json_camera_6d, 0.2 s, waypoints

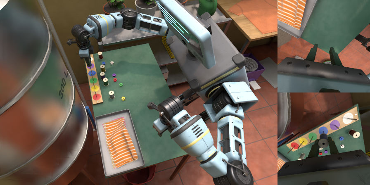R -301 -188 1170, -1 56 83, -3 -83 56, 29. L 115 173 874, 0 57 82, 80 -49 34, 40. Base. Camera 983, 0 -57 -82
{"right": {"position": [-0.301, -0.188, 1.170], "rotation": [-1.000, 0.017, -0.020, -0.026, -0.829, 0.558], "gripper": 0.029}, "left": {"position": [0.115, 0.173, 0.874], "rotation": [-0.600, -0.659, 0.453, 0.800, -0.494, 0.340], "gripper": 0.040}, "base": [0.000, 0.000, 0.000]}

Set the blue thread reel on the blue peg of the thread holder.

{"right": {"position": [-0.301, -0.185, 1.172], "rotation": [-1.000, 0.014, -0.011, -0.018, -0.833, 0.552], "gripper": 0.026}, "left": {"position": [0.115, 0.173, 0.874], "rotation": [-0.600, -0.659, 0.453, 0.800, -0.494, 0.340], "gripper": 0.040}, "base": [0.000, 0.000, 0.000]}
